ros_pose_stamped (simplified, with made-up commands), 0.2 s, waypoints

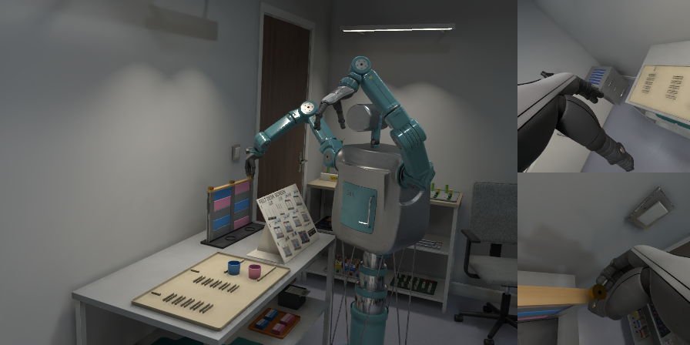R 255 -671 282, 0 0 -100, -14 -99 0, 26, tips 14 26 124, 22 68 125, 4 67 125. L 479 184 624, 0 0 -100, -100 0 0, 96, tips 15 12 123, 21 -106 124, 4 -106 125. Base. Camera 1537 1370 750, -54 -82 -18, -84 54 4
right_pose: {position: {x: 0.2551, y: -0.6709, z: 0.2822}, orientation: {x: -0.997, y: 0.071, z: 0.001, w: 0.002}}
right_gripper: {position: 0.0264}
right_thumb: {thumb_x: 0.0142, thumb_y: 0.0262, thumb_z: 0.1245}
right_index: {index_x: 0.0215, index_y: 0.0684, index_z: 0.1253}
right_middle: {middle_x: 0.0041, middle_y: 0.0667, middle_z: 0.1251}
left_pose: {position: {x: 0.4786, y: 0.1838, z: 0.6241}, orientation: {x: 0.707, y: -0.707, z: -0.001, w: 0.001}}
left_gripper: {position: 0.0960}
left_thumb: {thumb_x: 0.0152, thumb_y: 0.0120, thumb_z: 0.1231}
left_index: {index_x: 0.0212, index_y: -0.1057, index_z: 0.1242}
left_middle: {middle_x: 0.0041, middle_y: -0.1062, middle_z: 0.1253}
base: {forward: 0.0000, left: 0.0000, turn_left: 0.000}

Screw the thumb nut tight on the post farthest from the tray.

right_pose: {position: {x: 0.2544, y: -0.6702, z: 0.2823}, orientation: {x: -0.991, y: -0.134, z: 0.001, w: 0.004}}
right_gripper: {position: 0.0363}
right_thumb: {thumb_x: 0.0147, thumb_y: 0.0205, thumb_z: 0.1240}
right_index: {index_x: 0.0214, index_y: 0.0719, index_z: 0.1253}
right_middle: {middle_x: 0.0041, middle_y: 0.0719, middle_z: 0.1251}
left_pose: {position: {x: 0.4783, y: 0.1837, z: 0.6242}, orientation: {x: 0.707, y: -0.707, z: -0.001, w: 0.001}}
base: {forward: 0.0000, left: 0.0001, turn_left: 0.000}
